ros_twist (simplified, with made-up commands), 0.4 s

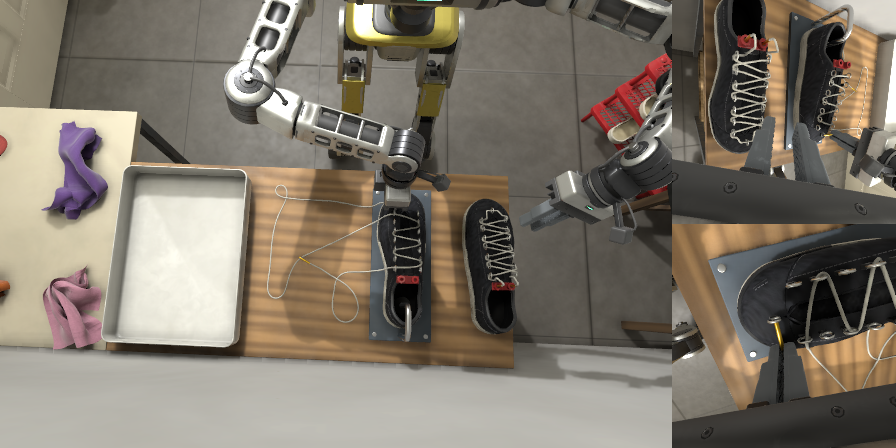R 460 -27 939, 19 0 -98, 98 0 19, 3. L 520 222 1073, 29 -50 -82, -17 -87 47, 20. Base. Camera 687 -129 1866, -18 -2 -98, -5 100 -1

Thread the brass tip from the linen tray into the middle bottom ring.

right_twist: {linear: {x: 0.002, y: 0.048, z: -0.006}, angular: {x: 0.00, y: 0.00, z: 0.00}}
right_gripper: {position: 0.000}
left_twist: {linear: {x: 0.000, y: 0.000, z: 0.000}, angular: {x: 0.00, y: 0.00, z: 0.00}}
left_gripper: {position: 0.020}
cmd_vel: {linear: {x: 0.000, y: 0.000}, angular: {z: 0.000}}
